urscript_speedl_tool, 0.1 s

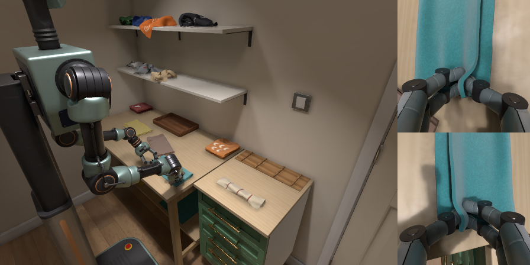R -137 789 927, 0 84 54, 66 -41 63, 0, tips 0 -7 144, 12 6 145, -12 6 146. L -293 789 1092, 54 84 -2, -66 41 -63, 0, tips 0 6 143, 12 -6 145, -12 -6 145. Base. Camera 816, -1 48 88, 100 3 0

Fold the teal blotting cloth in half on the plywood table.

speedl(in_tool([0.000, 0.000, 0.000, 0.08, 0.00, 0.03]), a=5) # right
rq_move(255) # right
set_thumb([0.000, 0.000, 0.000]) # right
set_index([0.000, 0.000, 0.000]) # right
set_middle([0.000, 0.000, 0.000]) # right
speedl(in_tool([-0.003, 0.004, 0.009, -0.08, 0.00, -0.04]), a=5) # left
rq_move(255) # left
set_thumb([0.000, 0.000, 0.000]) # left
set_index([0.000, 0.000, 0.000]) # left
set_middle([0.000, 0.000, 0.000]) # left
set_base([0.000, 0.000, 0.00])
